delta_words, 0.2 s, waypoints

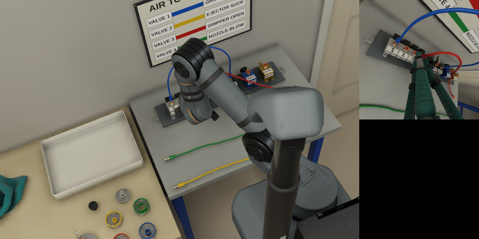R -124 1273 1016, -14 65 75, -3 -76 65, 15. Base. Camera 1403, -10 81 57, 99 13 0

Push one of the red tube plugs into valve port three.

R left 1 down 16 away 38 tipaway 5 ccw 2 tipright 3 close 9 B500501500
